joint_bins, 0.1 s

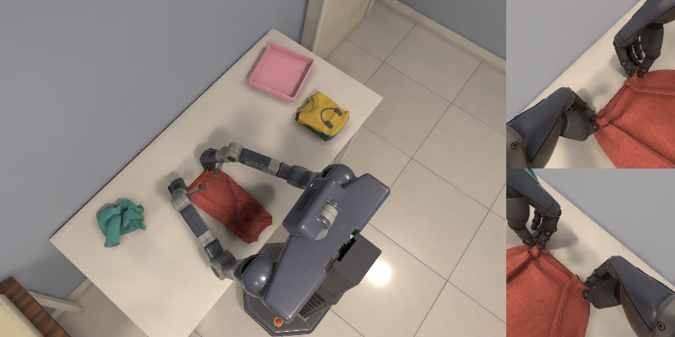R joints 14 37 -39 66 25 -57 9, 622 -74 21, 0 15 -99, 97 25 3, 0, tips 16 37 125, 21 52 126, 4 49 126, -12 47 121, -28 49 110. L joints 3 35 -17 65 23 -60 -8, 622 76 22, -1 -14 -99, -94 35 -4, 1, tips 15 -34 125, 21 -50 125, 3 -51 126, -12 -47 121, -27 -49 109. Torso joints 577. Base. Camera -15 397 1747, 25 -32 -91, -76 -65 2

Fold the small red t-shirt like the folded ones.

129 128 128 134 127 122 130 0 128 128 128 128 128 128 128 128 128 128 128 128 128 128 128 128 128 128 134 127 123 130 0 128 128 128 128 128 128 128 128 128 128 128 128 128 128 128 128 128 128 128
